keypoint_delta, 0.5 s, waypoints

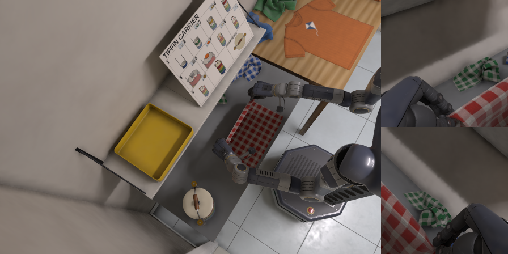R 147 1365 647, -33 93 13, -88 -36 31, 0, tips 13 39 125, 25 48 125, 6 52 126, -10 43 56, -22 42 51. L -12 1366 410, 0 88 48, 68 36 -64, 0, tips 16 -40 125, 25 -50 125, 8 -47 125, -10 -43 56, -22 -42 51. Base. Camera 1484, -12 93 34, 99 13 0

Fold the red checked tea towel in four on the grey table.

R542536474488496505489494504t504525490i496490496m499488494r500500500l501499501 L542534471491497509492495508t502475489i495512495m498510494r500500500l500500500 B500500500
